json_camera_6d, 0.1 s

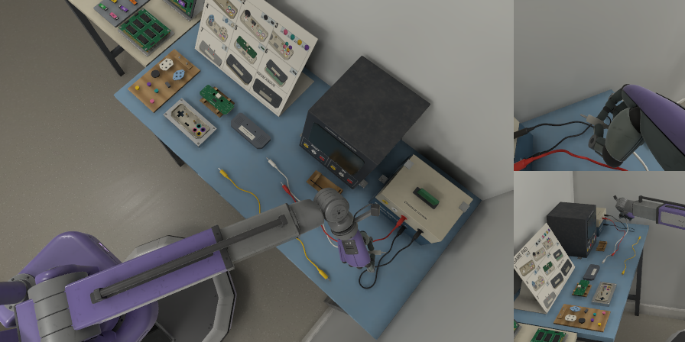R 313 221 908, 62 18 77, 3 97 -24, 0, tips 17 37 104, 19 57 104, 7 33 73, -8 29 67, -17 31 59. Base. Camera 1056, -2 -30 -95
{"arm": {"position": [0.313, 0.221, 0.908], "rotation": [0.787, -0.169, -0.594, 0.026, 0.970, -0.242], "gripper": 0.000, "thumb": [0.017, 0.037, 0.104], "index": [0.019, 0.057, 0.104], "middle": [0.007, 0.033, 0.073], "ring": [-0.008, 0.029, 0.067], "little": [-0.017, 0.031, 0.059]}, "base": [0.000, 0.000, 0.000]}

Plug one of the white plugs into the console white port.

{"arm": {"position": [0.312, 0.214, 0.901], "rotation": [0.762, -0.333, -0.555, 0.181, 0.933, -0.311], "gripper": 0.000, "thumb": [0.017, 0.039, 0.102], "index": [0.019, 0.054, 0.102], "middle": [0.007, 0.033, 0.075], "ring": [-0.009, 0.029, 0.067], "little": [-0.016, 0.031, 0.061]}, "base": [0.000, 0.000, 0.000]}
